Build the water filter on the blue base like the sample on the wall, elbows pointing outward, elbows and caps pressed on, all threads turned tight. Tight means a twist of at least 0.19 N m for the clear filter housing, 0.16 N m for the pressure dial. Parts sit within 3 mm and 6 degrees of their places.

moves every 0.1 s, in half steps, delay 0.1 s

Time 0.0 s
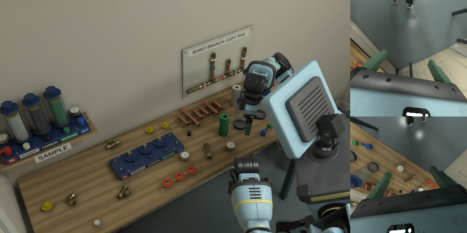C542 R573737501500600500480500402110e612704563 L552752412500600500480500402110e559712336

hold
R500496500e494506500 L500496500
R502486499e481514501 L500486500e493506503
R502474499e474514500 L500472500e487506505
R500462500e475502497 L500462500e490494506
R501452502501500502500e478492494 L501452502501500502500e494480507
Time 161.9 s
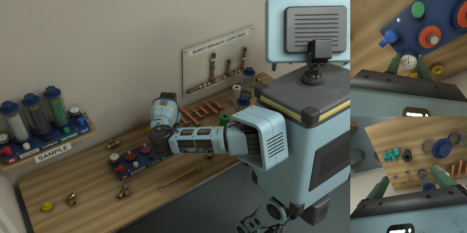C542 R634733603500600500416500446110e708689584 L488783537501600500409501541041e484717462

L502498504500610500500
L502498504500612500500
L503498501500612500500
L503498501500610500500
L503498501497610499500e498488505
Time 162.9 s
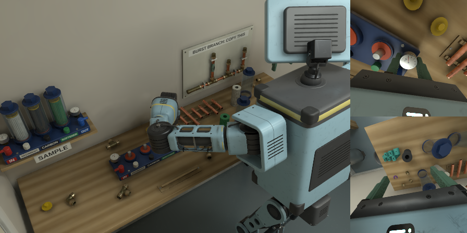C542 R634733604500600500416500446110e708689585 L488783538500600501579499561041e484714462

L502498499496602502500
L502498499498564501500
L501498497498524501500
hold
hold
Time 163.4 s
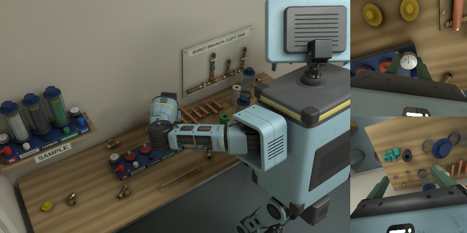C542 R634733604500600500416500446110e708689584 L488784538500600501600500506041e484712462

L499498498498500501516
hold
hold
hold
L500500500501492502500
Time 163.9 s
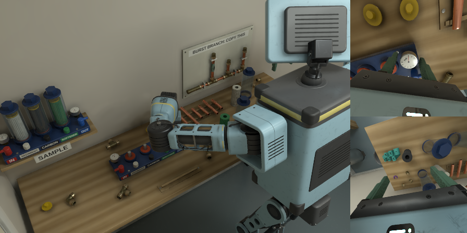C542 R634733603500600500416500446110e708689584 L488783538500600500600500505057e484712463

L500500500501456502500
L500500500500420500500
L500500500502402499500
L500500500503400501500e500502500
L500500500500400500500
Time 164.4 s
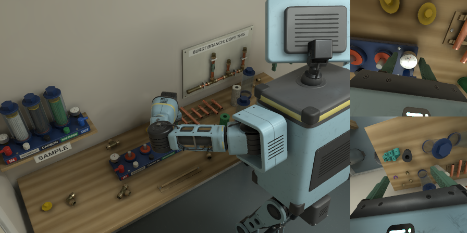C542 R634733604500600500416500446110e708689584 L488783538500600500580500560057e484714462

L501500502500400500500
L500502500500398500500
L500500500503398501500e499502498
L500500500503400501500
L500500500500400500500
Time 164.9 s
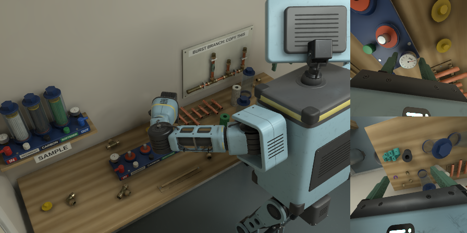C542 R634733604500600500416500446110e708689585 L488783538500600500498500600057e484715462

L499502498500400500500
L500500500500406500500
L500500500500440500500
hold
hold
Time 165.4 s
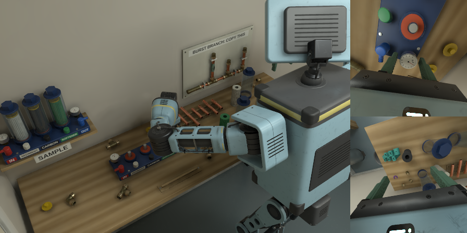C542 R634733603500600500416500446110e708689585 L488784538500600499431500573057e484717462

hold
L500500500500500500479
hold
hold
hold
hold
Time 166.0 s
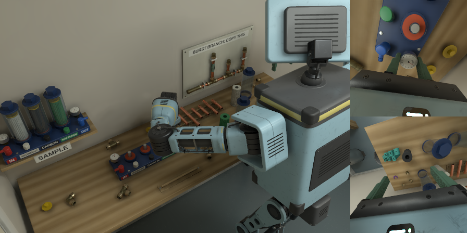C542 R634733603500600500416500446110e708689585 L488784538500600499431501573041e484717462

hold
L500500500500524500494e498490501
L500500500500568500500
L500500500500598500500
L500500500500606500500
L500498500499608498500
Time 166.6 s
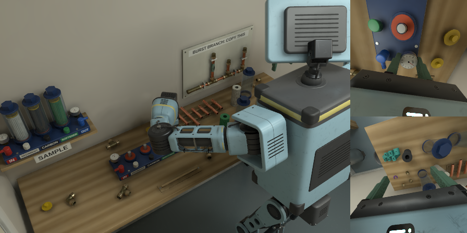C542 R634733604500600500416500446110e708689584 L488784538500600500477500597041e484715462

L500498500497608499500
L500498500498608501500e498488505
L500498500498608501500
L500498500498594501500
L500498500498566501500
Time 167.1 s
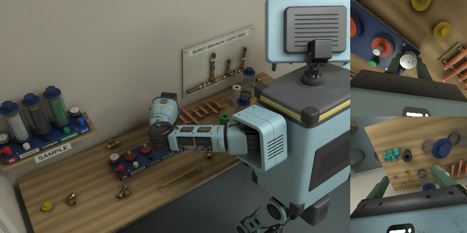C542 R634733603500600500416500446110e708689585 L488784538500600501569499572041e484714462

L500498500498542501500
L500500500498530501500
L500500500500520500500
L500500500498512501500
hold
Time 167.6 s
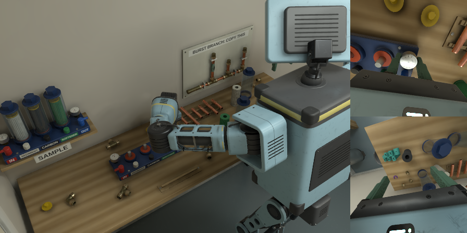C542 R634733603500600500416500446110e708689585 L488783538500600500587500550041e484713462

hold
L500500500500504500515
hold
hold
hold
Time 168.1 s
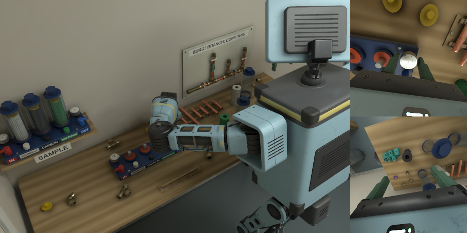C542 R634733603500600500416500446110e708689585 L488783538500600500588500548056e484713462

hold
hold
L502478499
L504452500
L512428504
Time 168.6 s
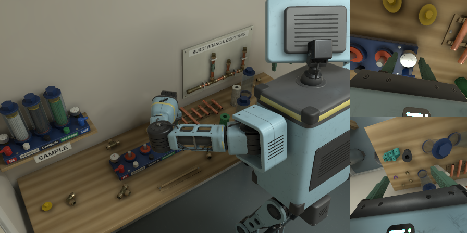C542 R634733604500600500416500446110e708689585 L489779538500600500588500548056e483712462

L526416506500498500507e494462502
L547416509e498462512
L569430510e502472521
L586454514500498500500e507486532
L597474516500496500500e511494541
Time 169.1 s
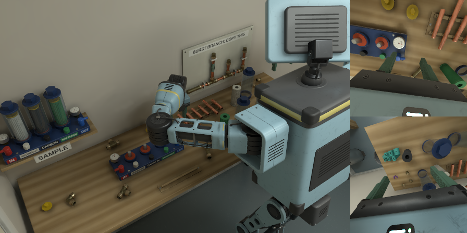C542 R634733603500600500416500446110e708689584 L503760540500600500587500549063e483704466

L600482517
L602490516499498498500
L602494516499496498500
L603492518
L603492518500498500500
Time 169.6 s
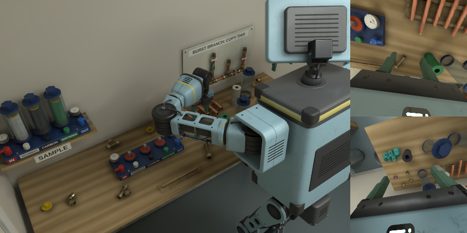C542 R634733603500600500416500446110e708689584 L528757544499600500586501551063e487704477

L602492516500496500500e536496565
L599492515e538494565
L592494514e540498559
L567512509499498498500
L542526507
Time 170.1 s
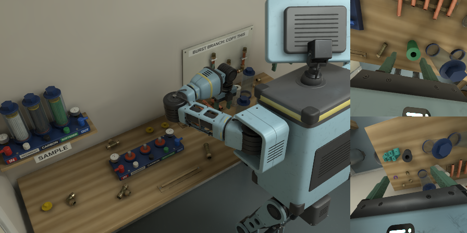C542 R634733604500600500416500446110e708689584 L556756548499600500585501553063e499705496

L518532501
L504526500
L500516500
L500508500
hold
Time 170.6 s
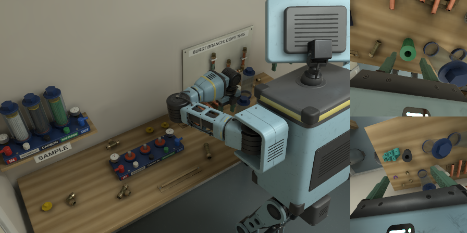C542 R634733603500600500416500446110e708689585 L558761548500600499584500554063e500708497

L500502500
hold
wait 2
L496514500
L492528501502500499500
L494536500
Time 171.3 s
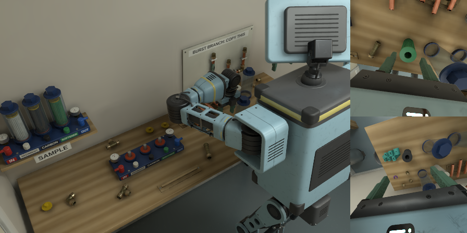C542 R634733604500600500416500446110e708689585 L557765548500600500584500554063e500710496

L498536501
L500536500
L500530500
L500516500
hold
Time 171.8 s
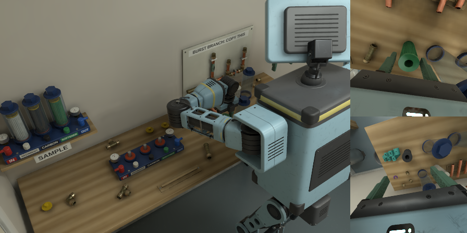C542 R634733604500600500416500446110e708689585 L557773548500600500584500554063e501714496

hold
L500500500501500502460
L500500500501500502460
L500500500500500500460
L500500500500500500460
L500500500500500500490
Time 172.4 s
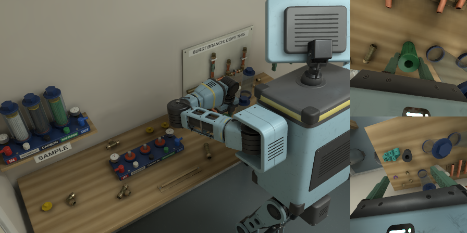C542 R634733603500600500416500446110e708689585 L557773548499600501584500554048e501714496

L500500500500500500490
L500500500499500498490
hold
L500500500500500500500
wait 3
L500478500
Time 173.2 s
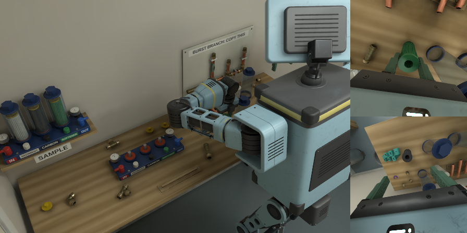C542 R634733604500600500416500446110e708689585 L557773548500600500584500554048e501714496

L497450499499500498500
L488422498
L478408494500498500500
L458408487500496500500e472446475
L436422481498494501500e465452458
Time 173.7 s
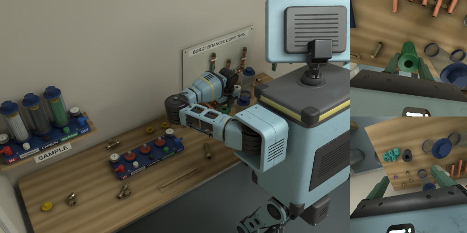C542 R634733604500600500416500446110e708689585 L554758547500600500584499554048e498707495

L417444476498492501500e458468441
L404466473500490500500e458480431
L399484470500490500500
L396492469500490500500
L396496469498490501500
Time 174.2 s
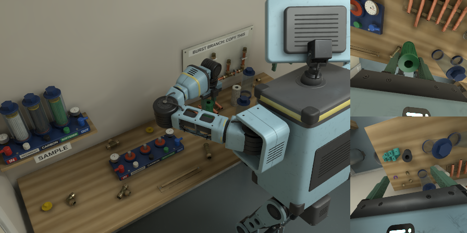C542 R634733604500600500416500446110e708689585 L532744541500600500580499560048e487699479

L396496469498490501500
L398496468500490500500
L396498469501490502500
L396498469501490502500e490492444
L399496470500492500500e493490451
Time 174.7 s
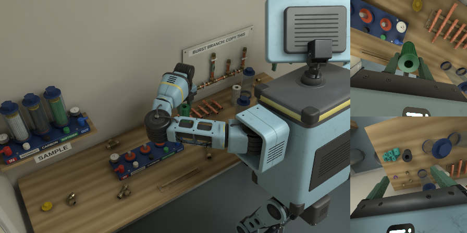C542 R634733603500600500416500446110e708689584 L501744532500600500573500568048e481698457

L401496470500492500500e495494461
L408502471498492501500e497498467
L428514478499492503500
L453526487
L480532493
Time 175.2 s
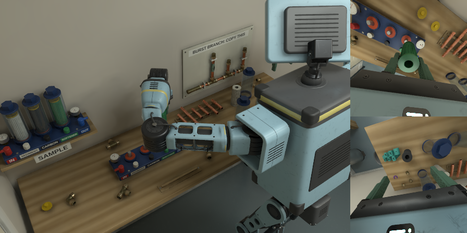C542 R634733603500600500416500446110e708689584 L479744526500600500568500573048e480698449

L496524500
L500514500
L500508500
hold
L503500501
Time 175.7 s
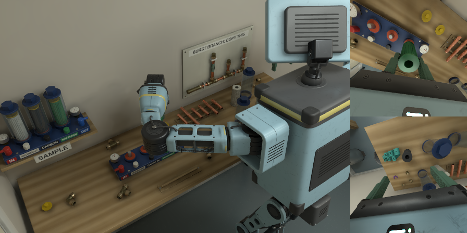C542 R634733603500600500416500446110e708689584 L476750525500600500568500573048e480700448

L503500501
hold
hold
hold
L502504499
L504510498
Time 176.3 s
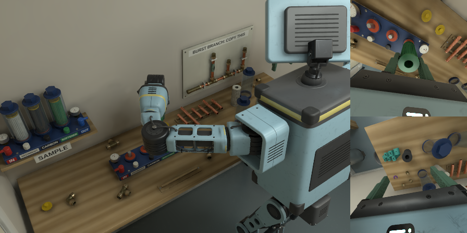C542 R634733604500600500416500446110e708689584 L476751525500600500568500573048e480700448

L501520497
L499528498
L500532500
L500528500
L502518499
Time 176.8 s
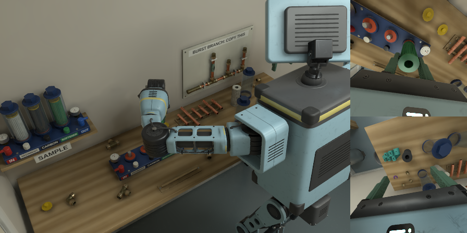C542 R634733603500600500416500446110e708689584 L477757525500600500568500573048e480703448

hold
hold
hold
L500522500
L500532500
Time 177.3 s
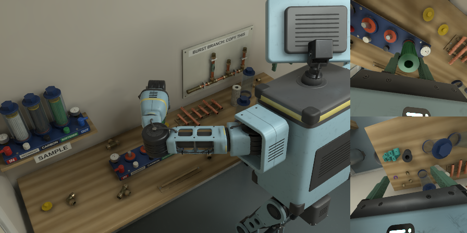C542 R634733603500600500416500446110e708689584 L477757525499600500568500574048e480703448

L501538497
L501536497
L502528499
L500528500499500498500
hold
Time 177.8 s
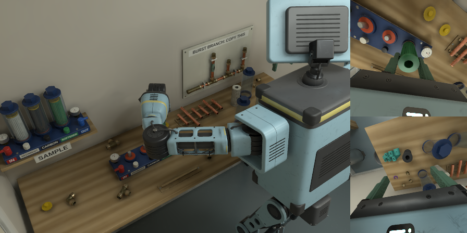C542 R635733603500600500416500446110e708689584 L477761525500600501568500574048e480704448

hold
L500518500
L500508500499500498515
L500504500
L501496502
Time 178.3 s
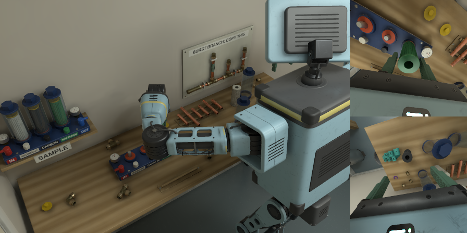C542 R634733604500600500416500446110e708689585 L477762525500600500568500574062e480705448

L502492499
hold
hold
hold
hold
